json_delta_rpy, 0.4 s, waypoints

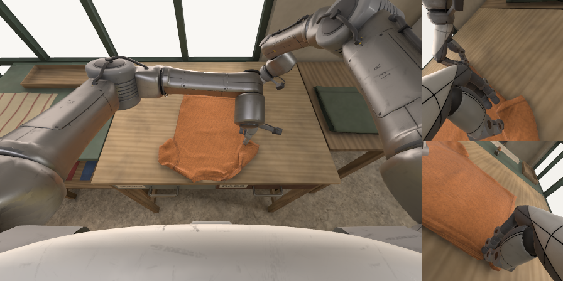R 710 -156 821, 0 0 -100, 8 100 0, 0, tips 18 45 134, 26 52 135, 5 51 135, -12 51 132. L 484 -137 865, -18 5 -98, -93 31 19, 28, tips 15 -29 134, 25 -73 135, 6 -73 135, -12 -73 131. Base. Head 0 59. Camera 125 -1 1446, 51 0 -86, 0 -100 0

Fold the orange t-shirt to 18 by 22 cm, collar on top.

{"right": {"position": {"x": 0.1, "y": 0.2, "z": 0.0}, "thumb": {"thumb_x": 2.8, "thumb_y": 27.1, "thumb_z": -12.8}, "index": {"index_x": -5.6, "index_y": -15.9, "index_z": -7.3}, "middle": {"middle_x": 0.2, "middle_y": -7.1, "middle_z": -4.1}, "ring": {"ring_x": 0.0, "ring_y": -0.1, "ring_z": 0.0}}, "left": {"position": {"x": -1.4, "y": 3.4, "z": -1.2}, "rotation": {"roll": -3.5, "pitch": -4.0, "yaw": -12.6}, "grip": 0.28, "thumb": {"thumb_x": 0.1, "thumb_y": 1.3, "thumb_z": 0.0}, "index": {"index_x": 0.0, "index_y": -1.0, "index_z": 0.0}, "middle": {"middle_x": 0.0, "middle_y": -1.0, "middle_z": 0.0}, "ring": {"ring_x": 0.0, "ring_y": -1.0, "ring_z": 0.0}}}
